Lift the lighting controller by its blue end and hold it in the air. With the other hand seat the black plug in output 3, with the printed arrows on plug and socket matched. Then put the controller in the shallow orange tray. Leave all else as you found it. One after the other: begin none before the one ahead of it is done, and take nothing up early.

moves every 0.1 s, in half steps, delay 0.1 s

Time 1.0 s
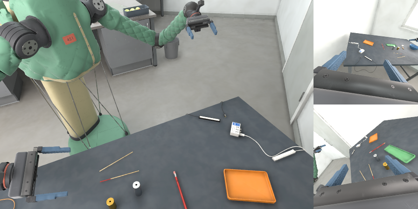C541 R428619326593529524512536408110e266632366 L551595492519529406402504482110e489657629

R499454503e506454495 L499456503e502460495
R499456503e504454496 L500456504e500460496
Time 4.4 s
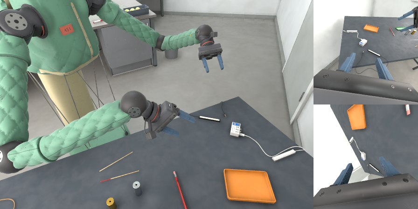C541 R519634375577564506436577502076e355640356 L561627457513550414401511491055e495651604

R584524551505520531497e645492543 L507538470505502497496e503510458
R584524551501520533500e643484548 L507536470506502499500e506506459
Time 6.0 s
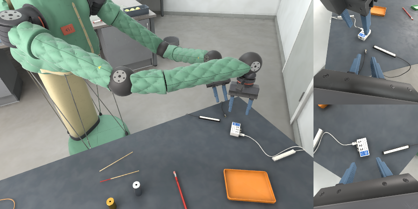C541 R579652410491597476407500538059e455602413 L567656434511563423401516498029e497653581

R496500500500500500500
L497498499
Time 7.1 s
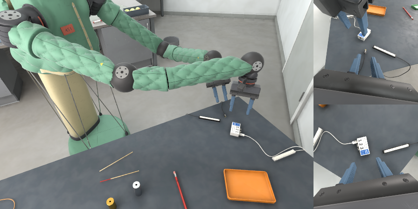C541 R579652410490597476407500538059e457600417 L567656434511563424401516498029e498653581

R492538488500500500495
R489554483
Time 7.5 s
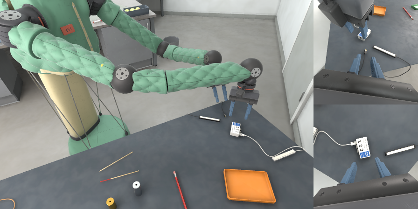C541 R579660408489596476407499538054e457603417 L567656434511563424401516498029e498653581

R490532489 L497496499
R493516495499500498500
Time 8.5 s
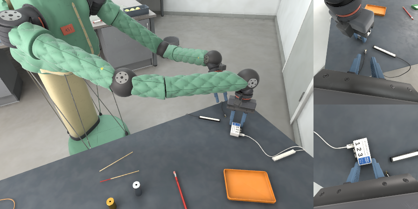C541 R578668406490597476407500538034e455606417 L567656434511563424401516498029e498653581

hold
R494496501
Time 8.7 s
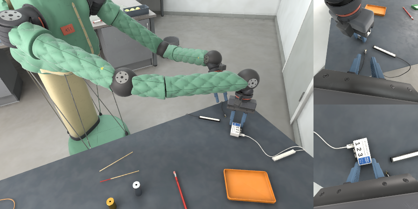C541 R578668406490596476407500538034e456606417 L567656434511563424401516498029e498653581

hold
hold
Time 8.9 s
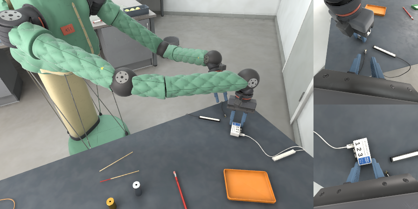C541 R578668406490596476407500538034e455606417 L567656434511563424401516498029e498653581

hold
R489474496
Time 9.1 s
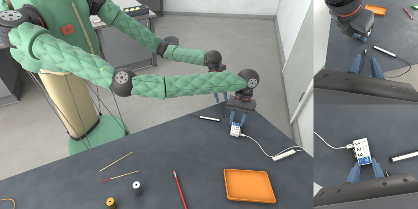C541 R578668406490596476407500538034e455606417 L567656434511563424401516498029e498653581

R482454491499496498500
R479446486502486499500
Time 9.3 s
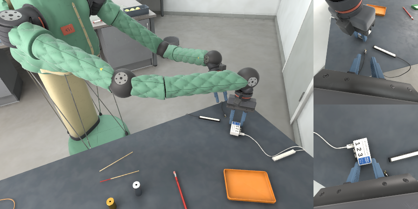C541 R577665405490596475407500537034e455606416 L567656434511563423401516498029e498653581

R480450488503474501500
R483456488500468500500
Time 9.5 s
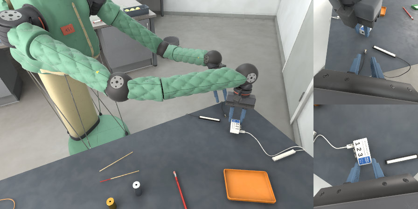C541 R575660404492597475405500531034e452607410 L567656434512563424401516498029e498653581

R487466491500466500500
R489470492500466500500
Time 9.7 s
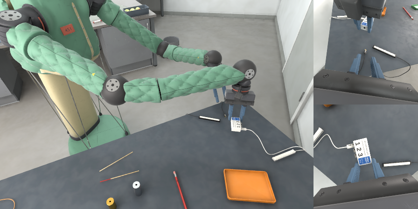C541 R573656403496596474402500518034e449606405 L567656434512563424401516498029e498653581

R489468492500464500500
R487468493500464500500e495498489
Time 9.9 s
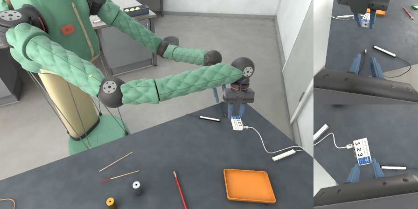C541 R573653402499596474400500505034e447606401 L567656434511563424401516498029e498653581

R487468493502464499500
R488470495502466499500
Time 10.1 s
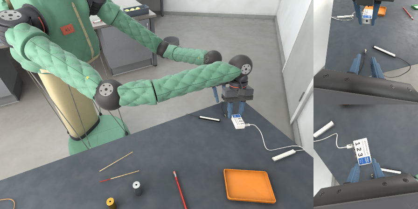C541 R572650401502597474400500492034e445606397 L567656434511563424401516498029e497652581

R489470492500470500500
R493476495500478500500
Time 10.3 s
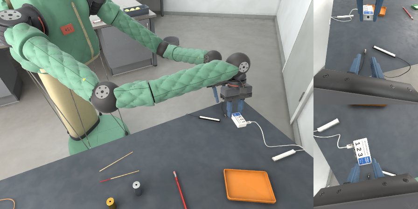C541 R571647401506597475402501479034e443606394 L567656434511563424401516498029e497652581

R494484496500484500500
hold
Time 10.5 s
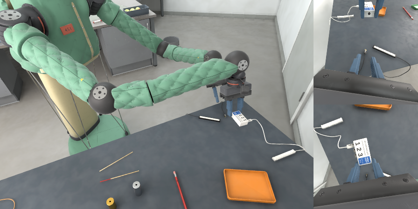C541 R570645400508597475404500472034e441605391 L567656434511563424401516498029e497652581

hold
R497496499
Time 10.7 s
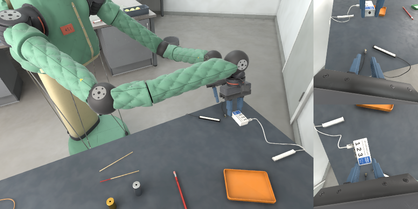C541 R570644400508597475405500470034e441605391 L567656434511563424401516498029e497652581

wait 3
R496494500
hold
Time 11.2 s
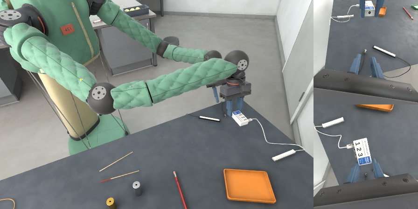C541 R570644400508597475405500470034e441605391 L567656434511563424401516498029e497652581

R496494500
hold
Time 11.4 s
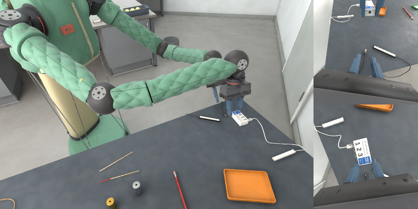C541 R570644400508597475405500470034e441605390 L567656434511563424401516498029e497652581

hold
L500508482500500500494
L502520465500500500487
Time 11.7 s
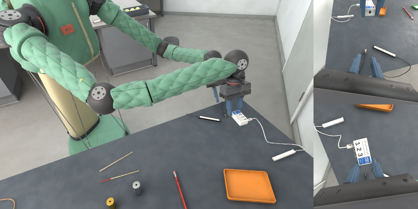C541 R570644400508597475405500470034e441605390 L567656434511563424401516498029e497652581

L503530453
L504534451
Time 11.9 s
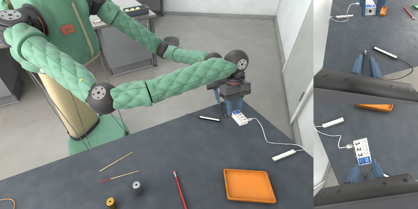C541 R570644400508597475405500470034e441605390 L568658430511563423401515498016e497653577

L503530458
L501520470
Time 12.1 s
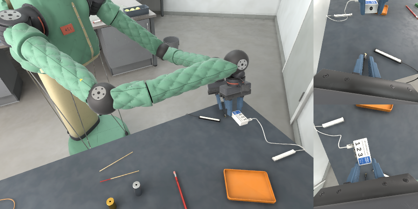C541 R570644400508597475405500470034e441605390 L569662425511563424401515498016e497653573

L499512485
L499506494500500500497
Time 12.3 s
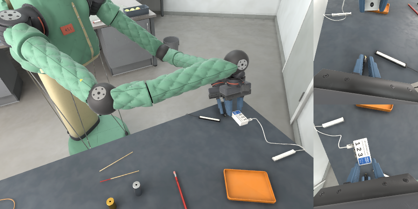C541 R570644400508597475405500470034e441605390 L569665422511563424401515498016e497653570

hold
L497498499
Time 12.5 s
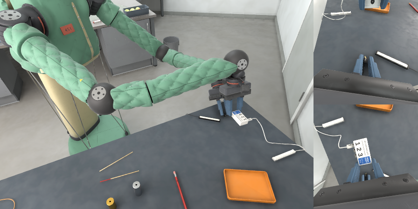C541 R570644400508597475405500470034e441605390 L569666421511563424401515498016e497653569

hold
hold
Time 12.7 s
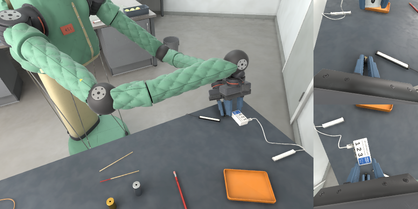C541 R570644400508597475405500470034e441605390 L569667421511563424401515498013e497653569

L497496499
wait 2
L497496499500500500497
L497496499500500500496
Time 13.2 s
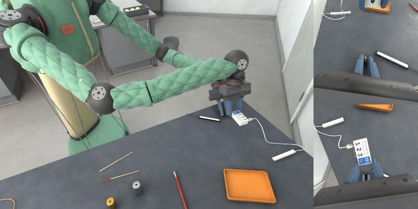C541 R570644400508597475405500470034e441605390 L569667421511563424401515498013e497653569

hold
hold
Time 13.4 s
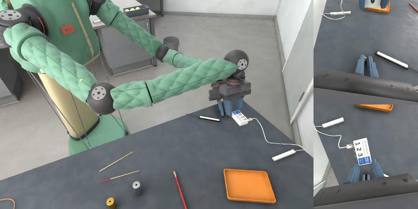C541 R570644400508597475405500470034e441605390 L569667421511563423401515498010e497653569

hold
L497496499500500504496
L497498499499500512500
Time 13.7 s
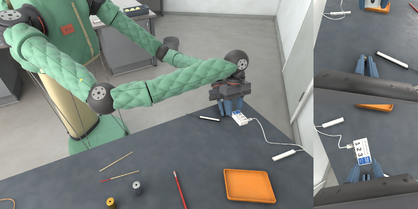C541 R570644400508597475405500470034e441605390 L569667421511563423401515498009e497653569

L500498500499500516500e501498470
L501500502499500516509
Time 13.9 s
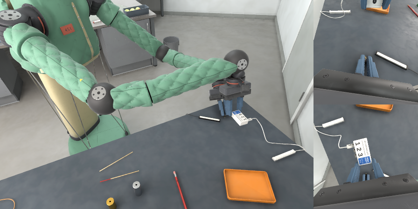C541 R570644400508597475405500470034e441605390 L569667421507564423400509498009e497653568

L500500500500500513500
L498502501501500511500
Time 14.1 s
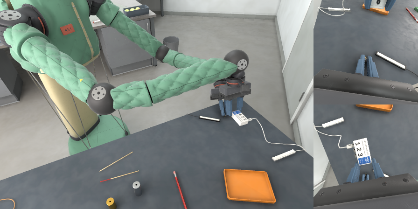C541 R570644400508597475405500470034e441605390 L570667421503564423400503498009e497653566

hold
L497502499503500501509
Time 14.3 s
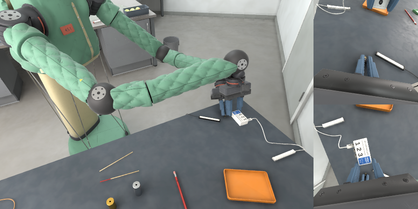C541 R570644400508597475405500470034e441605390 L570667421501564423400500499010e497653566

L497502499502500499500
hold
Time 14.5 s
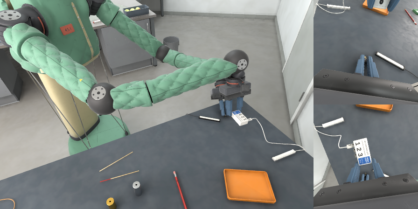C541 R570644400508597475405500470034e441605390 L570667421501564423400500499010e497653565

hold
L497500499502500499509
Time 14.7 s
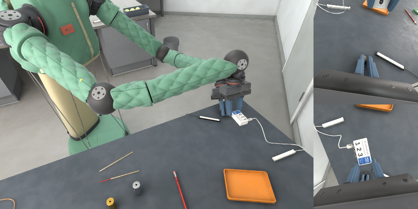C541 R570644400508597475405500470034e441605390 L570667421501564423400500498010e497653565

hold
L497500499500500500500
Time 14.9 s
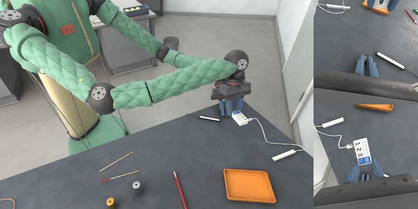C541 R570644400508597475405500470034e441605390 L570667421501564423400500499010e497653565

hold
L497498499500500500510
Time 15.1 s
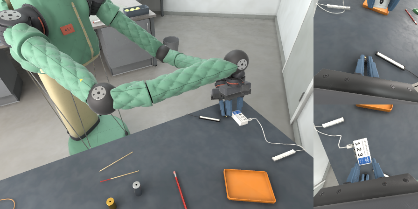C541 R570644400508597475405500470034e441605390 L570667421501564423400500499010e497653565

L497498499502500499504
L498496501
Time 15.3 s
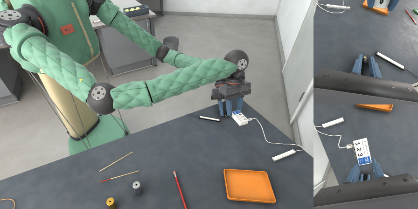C541 R570644400508597475405500470034e441605390 L570667421501564423400500499020e497653565

hold
L497496499499500498500
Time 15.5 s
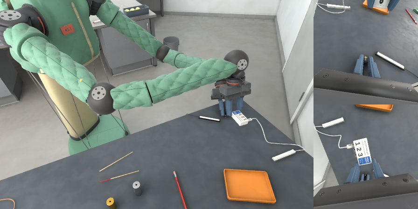C541 R570644400508597475405500470034e441605390 L570667421501564424400500499014e497653565

L496494500500500487500
L494492501501500475500
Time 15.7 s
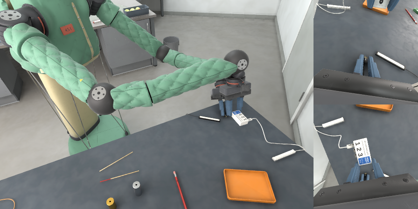C541 R570644400508597475405500470034e441605390 L570667421502564423400501499014e497653565

L494492501501500470500
L494494501501500470500
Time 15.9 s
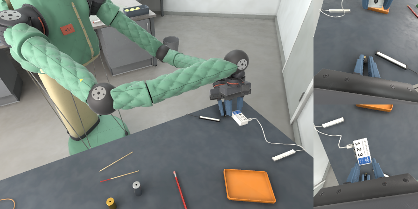C541 R570644400508597475405500470034e441605390 L569667421509564424401512499014e497653567

L498494501500500482500
L497496499
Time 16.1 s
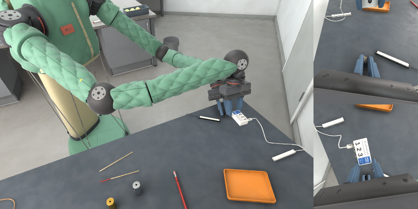C541 R570644400508597475405500470034e441605390 L569666421515563424402522499014e496654570

hold
hold
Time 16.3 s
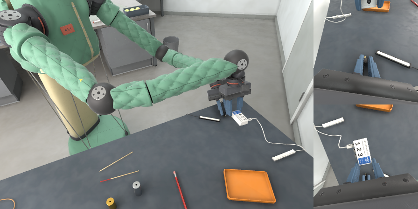C541 R570644400508597475405500470034e441605390 L569666421515563424403523499014e496654570

hold
hold
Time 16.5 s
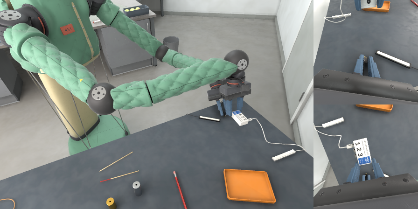C541 R570644400508597475405500470034e441605390 L569666421515563424403522499014e496654570

hold
hold
